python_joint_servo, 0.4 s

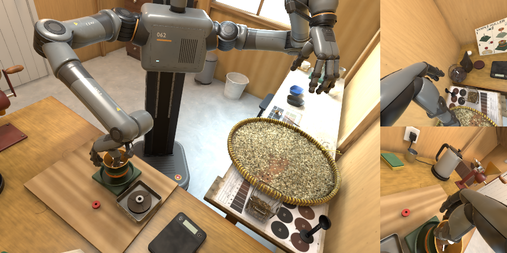R joints 81 61 -95 92 -102 99 -27, 500 -268 901, 0 1 -100, -27 -96 -1, 37, tips 17 20 124, 26 73 125, 6 74 125, -13 40 66. L joints 55 86 -12 117 86 -97 43, 523 306 1282, 0 0 -100, -100 0 0, 96, tips 17 13 122, 29 -106 123, 6 -107 125, -18 -107 121. Torso joints 668. Base. Camera 1018 -179 1557, -71 25 -66, 19 97 16
right.servo_j([1.419, 1.071, -1.662, 1.600, -1.772, 1.726, -0.479])
right.gripper.move(0.037)
right.move_thumb(0.017, 0.020, 0.124)
right.move_index(0.026, 0.073, 0.125)
right.move_middle(0.006, 0.074, 0.125)
right.move_ring(-0.013, 0.040, 0.066)
left.servo_j([0.952, 1.499, -0.210, 2.046, 1.496, -1.685, 0.753])
left.gripper.move(0.096)
left.move_thumb(0.017, 0.013, 0.122)
left.move_index(0.029, -0.106, 0.123)
left.move_middle(0.006, -0.107, 0.125)
left.move_ring(-0.018, -0.107, 0.121)
torso.move(0.668)
base.move(0.000, 0.000, 0.000)

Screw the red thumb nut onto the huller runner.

right.servo_j([1.339, 0.974, -1.715, 1.364, -1.963, 1.469, -0.813])
right.move_index(0.026, 0.074, 0.125)
